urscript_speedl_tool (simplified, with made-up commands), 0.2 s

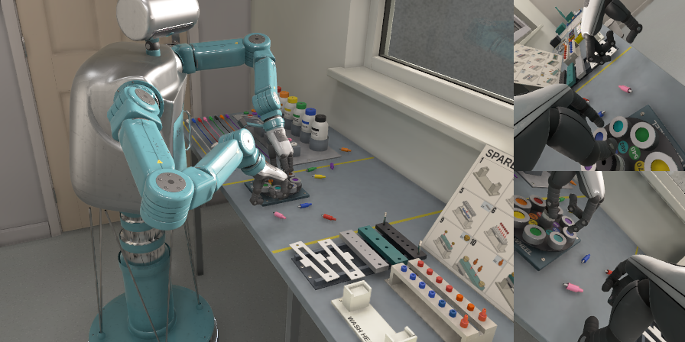R 45 652 1105, 0 100 0, 91 0 42, 28, tips 17 17 106, 16 76 107, 6 44 74. L 77 652 1275, 0 100 0, -53 0 85, 12, tips 19 -30 123, 15 -71 126, 7 -44 74. Base. Camera 725, 1 45 89, 100 -1 0

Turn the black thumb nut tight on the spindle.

right: speedl(in_tool([0.000, 0.000, 0.000, 0.00, 0.00, 0.00]), a=5)
right: rq_move(182)
right: set_thumb([0.000, 0.000, 0.000])
right: set_index([0.000, 0.000, 0.000])
right: set_middle([0.000, 0.000, 0.000])
left: speedl(in_tool([-0.011, 0.043, 0.004, 0.00, 0.00, 0.00]), a=5)
left: rq_move(203)
left: set_thumb([-0.020, 0.025, 0.006])
left: set_index([0.000, 0.000, 0.000])
left: set_middle([0.000, 0.000, 0.000])
set_base([0.000, 0.000, 0.00])
